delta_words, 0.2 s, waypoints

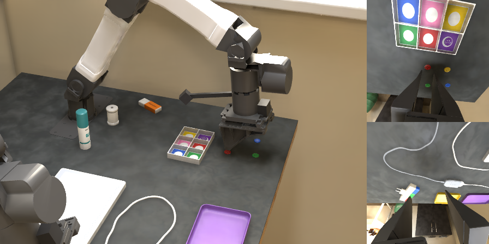R -218 695 583, 37 93 -6, 6 5 100, 75. L 100 791 1096, 10 99 -5, 39 0 92, 26. Camera 820, 0 56 83, 100 0 0

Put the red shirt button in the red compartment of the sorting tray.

R right 0 L left 2 down 7 away 1 tipaway 1 tipleft 1
